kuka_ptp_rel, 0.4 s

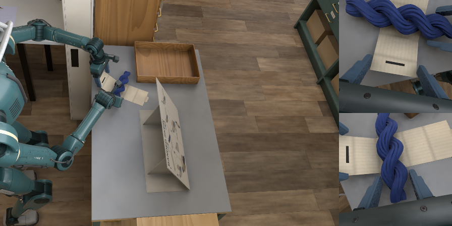R joints 41 -5 -46 74 -146 66 -11, 536 135 23, 34 54 -77, 85 -52 1, 53. L joints 43 44 -43 101 -122 91 6, 497 241 49, 19 -12 -97, -53 -85 0, 89. Torso joints 371. Base. Camera 291 -816 1448, 29 48 -83, 95 -24 19

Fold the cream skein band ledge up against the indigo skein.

R: GRIP(43.4)
L: PTP_REL {A1 6.19, A2 -4.79, A3 -2.60, A4 -6.32, A5 0.74, A6 7.69, A7 -0.16}
L: GRIP(84.1)
